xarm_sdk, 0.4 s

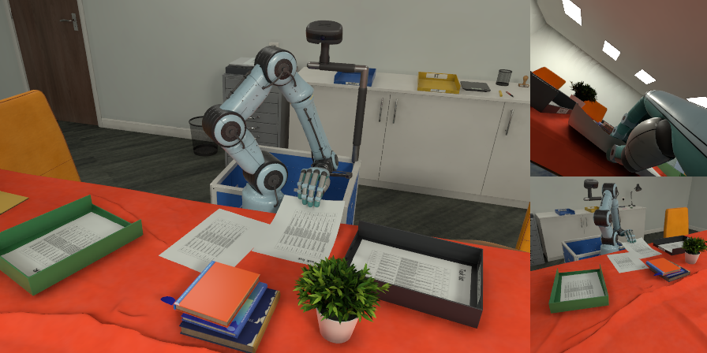R 332 197 39, 81 -1 -58, 58 -1 81, 0, tips 18 45 149, 25 63 150, 5 60 150, -15 57 145, -32 59 130. Camera 1535 404 730, -86 -27 -44, -30 95 1
arm.set_servo_cartesian([331.5, 197.0, 38.8, 125.6, 0.1, 89.1])
arm.set_gripper_position(0)
arm.move_thumb(18.1, 45.2, 149.1)
arm.move_index(25.2, 63.0, 150.1)
arm.move_middle(4.8, 59.6, 150.5)
arm.move_ring(-14.8, 57.2, 144.8)
arm.move_little(-32.3, 59.2, 130.2)

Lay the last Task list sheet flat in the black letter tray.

arm.set_servo_cartesian([344.8, 197.5, 140.7, 133.1, -0.2, 89.1])
arm.move_thumb(18.1, 54.1, 146.5)
arm.move_index(24.7, 57.8, 148.4)
arm.move_middle(4.6, 56.5, 149.0)
